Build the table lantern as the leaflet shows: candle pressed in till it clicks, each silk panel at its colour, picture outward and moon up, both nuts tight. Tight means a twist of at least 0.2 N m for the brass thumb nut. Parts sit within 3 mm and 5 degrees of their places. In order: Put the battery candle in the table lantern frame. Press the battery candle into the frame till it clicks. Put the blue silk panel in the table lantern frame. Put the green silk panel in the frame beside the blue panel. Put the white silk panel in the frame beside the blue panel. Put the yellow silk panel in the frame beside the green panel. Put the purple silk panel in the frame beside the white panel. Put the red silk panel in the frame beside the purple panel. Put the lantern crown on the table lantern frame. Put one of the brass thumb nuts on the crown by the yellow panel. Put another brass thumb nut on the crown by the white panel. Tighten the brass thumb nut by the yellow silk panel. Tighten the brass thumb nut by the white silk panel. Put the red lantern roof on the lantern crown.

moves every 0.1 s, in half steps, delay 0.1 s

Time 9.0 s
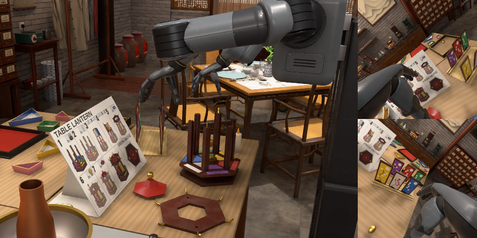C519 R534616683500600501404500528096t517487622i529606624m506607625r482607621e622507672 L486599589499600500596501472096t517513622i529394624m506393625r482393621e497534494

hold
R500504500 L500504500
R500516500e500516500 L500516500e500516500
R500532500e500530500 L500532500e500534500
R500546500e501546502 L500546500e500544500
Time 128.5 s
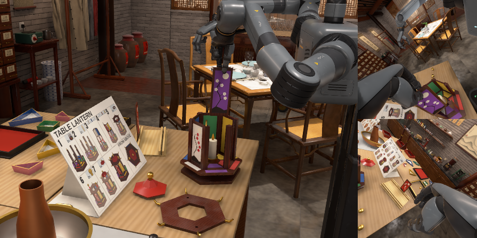C519 R533575710500600500403500476040t517518624i526575625m506575625r487540566e644525713 L539571583499600504510504401000t517462622i524447625m506448624r486457556e570556480

L498534501
L500522500500502500500
hold
L502500499500500500500
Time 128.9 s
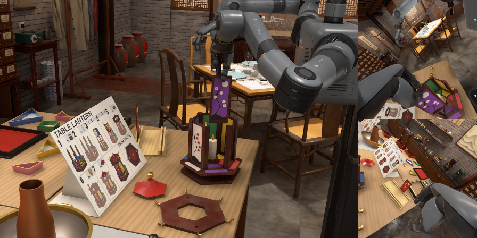C519 R532575710500600500403500476040t517518624i526575625m506575625r487540566e644525713 L538576583499600504509504400000t517462622i524447625m506448624r486457556e571558479

hold
hold
L498502501502500499500
L498504501
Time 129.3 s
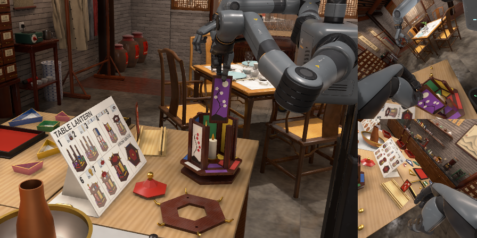C519 R532575711500600500403500476040t517518624i526575625m506575625r487540566e644525713 L538576583500600504509504401000t517462622i524447625m506448624r486457556e571558479

L498508501504502498500
L499510503506502498500
L499510503505500496500
L498508501505500496500
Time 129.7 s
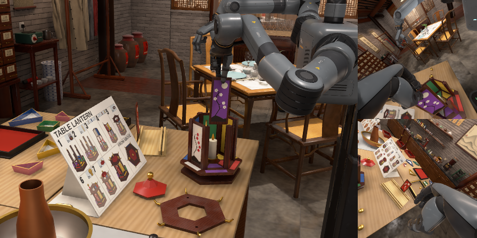C519 R532575710500600500403500476040t517518624i526575625m506575625r487540566e644525713 L538578584501600507509507401000t517462622i524447625m506448624r486457556e572560479

L498510501506502498500
L498510501
L498510501502500499500
L500510500
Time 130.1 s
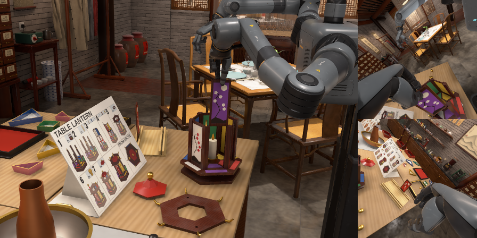C519 R532575710500600500403500476040t517518624i526575625m506575625r487540566e644525713 L538580584503599510508510401000t517462622i524447625m506448624r486457556e573562478

L500510500
L500510500
L500510500
L500510500
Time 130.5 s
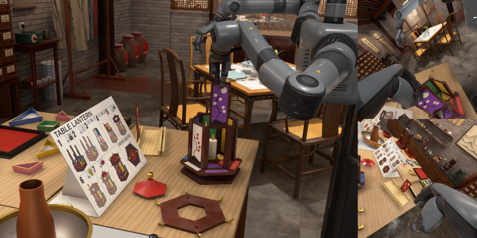C519 R532575710500600500403500476040t517518624i526575625m506575625r487540566e644525713 L538582584503599510508510401000t517462622i524447625m506448624r486457556e573563478

L500508500
L500506500
Lt506466482i498523488
hold
